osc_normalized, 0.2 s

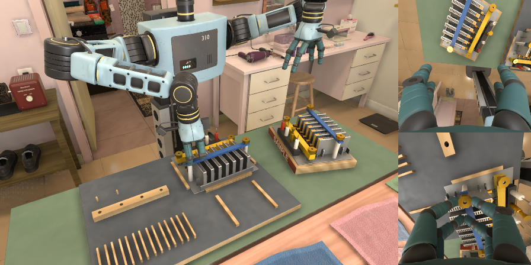R 437 -209 114, 3 8 -100, -93 36 0, 18, tips 19 -16 131, 19 18 131, -19 5 127, -19 -7 127. L 407 245 292, 0 0 -100, 0 -100 0, 112, tips 19 66 131, 19 -66 131, -19 -66 131, -19 66 131. Base. Camera 964 -510 607, -71 43 -56, 53 85 -3

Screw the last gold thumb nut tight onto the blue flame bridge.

[0.032, -0.035, 0.000, 0.003, 0.006, -0.691, 0.95, 0.000, 0.000, 0.000, 0.000, 0.000, 0.000, 0.000, 0.000, 0.000, 0.000, 0.000, 0.000, 0.000, 0.000, 0.000, 0.000, 0.000, 0.000, -1.00, 0.000, 0.000, 0.000, 0.000, 0.000, 0.000, 0.000, 0.000, 0.000, 0.000, 0.000, 0.000, 0.000, 0.000, 0.000]
